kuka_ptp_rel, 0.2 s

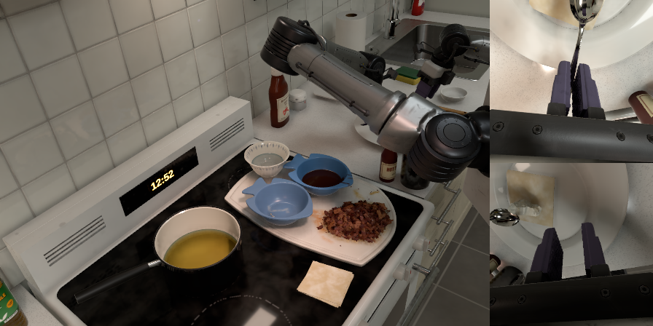R joints 74 16 -69 91 -106 88 40, 557 22 1026, 11 29 -95, 49 -85 -20, 25. L joints -62 139 47 112 -76 50 -10, 494 202 1000, 7 -17 -98, -93 -37 0, 7. Torso joints 422. Base. Camera -595 606 1677, 81 -1 -58, -9 -99 -10

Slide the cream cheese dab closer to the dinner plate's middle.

R: PTP_REL {A1 0.03, A2 -0.04, A3 0.00, A4 -0.13, A5 0.01, A6 -0.01, A7 -0.08}
L: PTP_REL {A1 -0.04, A2 0.02, A3 0.02, A4 -0.10, A5 0.04, A6 0.01, A7 -0.09}
L: GRIP(0.4)
